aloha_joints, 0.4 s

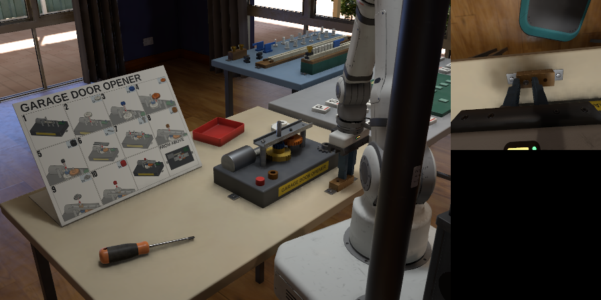R joints 27 16 142 0 22 -41, 347 -146 32, 0 0 -100, -25 97 0, 21. Torso joints 398. Base. Camera -491 636 645, 80 -41 -44, -47 -88 -3
[0.467, 0.275, 2.474, -0.005, 0.389, -0.718, 0.19, 0.398, 0.000, 0.000, 0.000]

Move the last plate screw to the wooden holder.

[0.400, 0.184, 2.445, -0.003, 0.509, -0.652, 0.19, 0.398, 0.000, 0.000, 0.000]
